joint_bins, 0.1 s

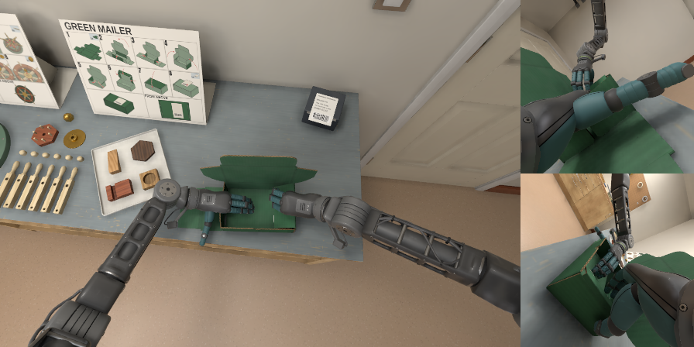R joints 27 52 -71 111 43 -20 -37, 420 -81 877, 49 12 -87, 2 99 15, 53, tips 15 13 124, 22 81 125, 4 80 126, -13 81 122. L joints 7 22 -26 76 93 -69 -101, 402 82 805, 0 -47 -88, 7 88 -47, 89, tips 122 -2 32, 17 -106 124, 5 -108 125, -12 -102 121. Torso joints 639. Base. Head 0 69. Camera 217 0 1617, 36 0 -93, 0 -100 0

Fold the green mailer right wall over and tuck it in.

122 127 132 128 116 127 130 119 128 128 128 128 128 128 128 128 128 128 128 128 128 128 128 128 128 128 128 196 128 128 128 128 128 128 128 128 128 128 128 128 128 128 128 128 128 128
